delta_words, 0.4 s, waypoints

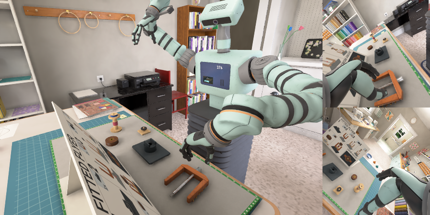R -71 -3 805, 0 100 0, -80 0 -60, 81, tips 13 -10 103, 18 89 104, 3 90 105. L 97 309 381, 12 98 16, 86 -2 -51, 36, tips 13 -15 104, 18 -64 105, 3 -64 106. Base. Camera 426, -1 37 93, 100 3 0

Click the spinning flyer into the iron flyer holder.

R right 0 tipaway 0 L right 7 down 57 near 17 tipaway 2 cw 14 open 1t500500500i500500500m500501499 B500500500
